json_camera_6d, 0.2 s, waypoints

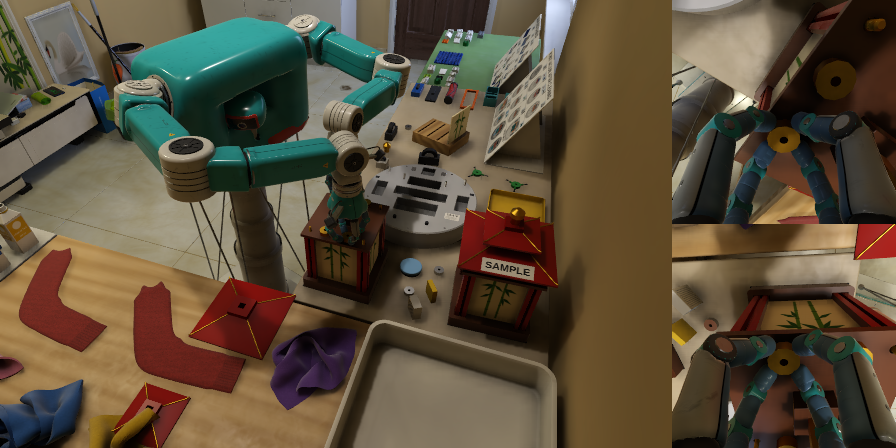R 26 25 993, 2 75 66, -37 -60 70, 22, tips 0 -18 122, 18 0 123, 0 17 123, -18 0 122. L 21 -66 1098, 3 75 66, 86 32 -40, 22, tips 0 17 123, 18 0 123, 0 -18 123, -18 0 123. Base. Camera 872, -2 -75 -66
{"right": {"position": [0.026, 0.025, 0.993], "rotation": [-0.928, 0.263, -0.265, -0.373, -0.604, 0.705], "gripper": 0.022, "thumb": [0.000, -0.018, 0.122], "index": [0.018, 0.000, 0.123], "middle": [0.000, 0.017, 0.123], "ring": [-0.018, 0.000, 0.122]}, "left": {"position": [0.021, -0.066, 1.098], "rotation": [0.513, -0.574, 0.638, 0.858, 0.321, -0.401], "gripper": 0.022, "thumb": [0.000, 0.017, 0.123], "index": [0.018, 0.000, 0.123], "middle": [0.000, -0.018, 0.123], "ring": [-0.018, 0.000, 0.123]}, "base": [0.000, 0.000, 0.000]}

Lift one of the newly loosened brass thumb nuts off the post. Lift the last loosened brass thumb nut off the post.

{"right": {"position": [0.026, 0.019, 0.988], "rotation": [-0.928, 0.263, -0.265, -0.372, -0.604, 0.705], "gripper": 0.027, "thumb": [0.000, -0.021, 0.122], "index": [0.020, 0.000, 0.123], "middle": [0.000, 0.020, 0.123], "ring": [-0.020, 0.000, 0.122]}, "left": {"position": [0.021, -0.072, 1.093], "rotation": [0.513, -0.574, 0.638, 0.858, 0.321, -0.401], "gripper": 0.028, "thumb": [0.000, 0.021, 0.123], "index": [0.022, 0.000, 0.123], "middle": [0.000, -0.022, 0.123], "ring": [-0.022, 0.000, 0.123]}, "base": [0.000, 0.000, 0.001]}
